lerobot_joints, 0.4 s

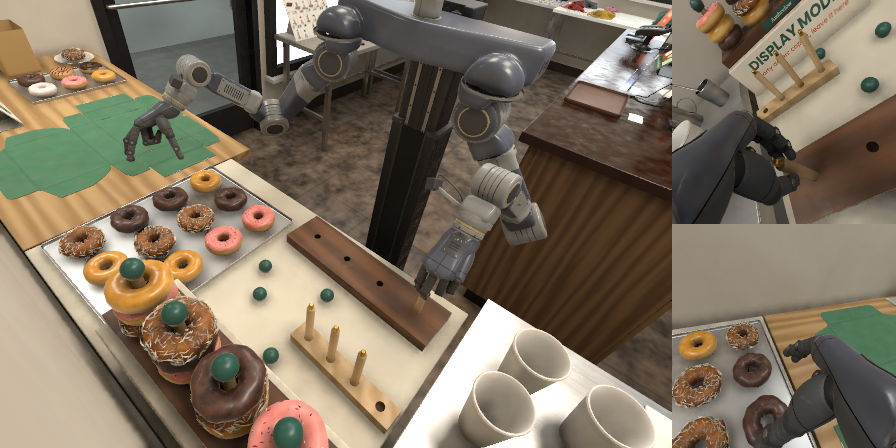R joints 67 44 -42 97 39 -80 39, 539 -407 152, 31 39 -87, 79 -62 0, 96, tips 15 -12 123, 23 106 124, 6 106 125, -10 40 66, -21 39 59. L joints 95 41 -74 129 45 -92 11, 377 314 120, 0 0 -100, -100 0 0, 15, tips 15 -29 125, 24 -58 126, 6 -60 125, -10 -41 64, -21 -39 58. Torso joints 582. Base. Camera 868 415 689, -60 -42 -68, -64 76 9
{"right_j1.pos": 66.7, "right_j2.pos": 43.5, "right_j3.pos": -42.3, "right_j4.pos": 96.6, "right_j5.pos": 39.4, "right_j6.pos": -80.0, "right_j7.pos": 38.6, "right_grip.pos": 100, "right_thumb_x.pos": 15.1, "right_thumb_y.pos": -12.3, "right_thumb_z.pos": 123.0, "right_index_x.pos": 23.3, "right_index_y.pos": 105.5, "right_index_z.pos": 124.3, "right_middle_x.pos": 5.9, "right_middle_y.pos": 106.3, "right_middle_z.pos": 125.3, "right_ring_x.pos": -9.8, "right_ring_y.pos": 39.8, "right_ring_z.pos": 66.2, "right_little_x.pos": -21.2, "right_little_y.pos": 39.2, "right_little_z.pos": 59.3, "left_j1.pos": 95.1, "left_j2.pos": 40.6, "left_j3.pos": -73.9, "left_j4.pos": 129.4, "left_j5.pos": 44.9, "left_j6.pos": -92.0, "left_j7.pos": 10.6, "left_grip.pos": 15, "left_thumb_x.pos": 15.1, "left_thumb_y.pos": -29.2, "left_thumb_z.pos": 124.6, "left_index_x.pos": 23.6, "left_index_y.pos": -58.0, "left_index_z.pos": 125.6, "left_middle_x.pos": 6.0, "left_middle_y.pos": -59.7, "left_middle_z.pos": 125.2, "left_ring_x.pos": -9.6, "left_ring_y.pos": -40.5, "left_ring_z.pos": 64.0, "left_little_x.pos": -21.0, "left_little_y.pos": -39.4, "left_little_z.pos": 57.6, "t1.pos": 582.2, "forward.pos": 0.0, "left.pos": 0.0, "turn_left.pos": 0.0}

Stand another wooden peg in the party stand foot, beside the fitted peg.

{"right_j1.pos": 66.6, "right_j2.pos": 43.5, "right_j3.pos": -42.3, "right_j4.pos": 96.5, "right_j5.pos": 39.4, "right_j6.pos": -80.0, "right_j7.pos": 38.6, "right_grip.pos": 100, "right_thumb_x.pos": 14.9, "right_thumb_y.pos": -12.0, "right_thumb_z.pos": 123.1, "right_index_x.pos": 22.6, "right_index_y.pos": 105.6, "right_index_z.pos": 124.3, "right_middle_x.pos": 5.4, "right_middle_y.pos": 106.3, "right_middle_z.pos": 125.3, "right_ring_x.pos": -9.8, "right_ring_y.pos": 39.8, "right_ring_z.pos": 66.0, "right_little_x.pos": -21.0, "right_little_y.pos": 39.3, "right_little_z.pos": 59.3, "left_j1.pos": 84.4, "left_j2.pos": 50.8, "left_j3.pos": -61.4, "left_j4.pos": 128.1, "left_j5.pos": 53.7, "left_j6.pos": -98.1, "left_j7.pos": 18.0, "left_grip.pos": 41, "left_thumb_x.pos": 15.1, "left_thumb_y.pos": -19.6, "left_thumb_z.pos": 124.7, "left_index_x.pos": 23.6, "left_index_y.pos": -74.4, "left_index_z.pos": 125.6, "left_middle_x.pos": 6.0, "left_middle_y.pos": -74.4, "left_middle_z.pos": 125.3, "left_ring_x.pos": -9.6, "left_ring_y.pos": -40.4, "left_ring_z.pos": 65.5, "left_little_x.pos": -21.1, "left_little_y.pos": -39.4, "left_little_z.pos": 59.1, "t1.pos": 582.2, "forward.pos": 0.0, "left.pos": 0.0, "turn_left.pos": 0.0}
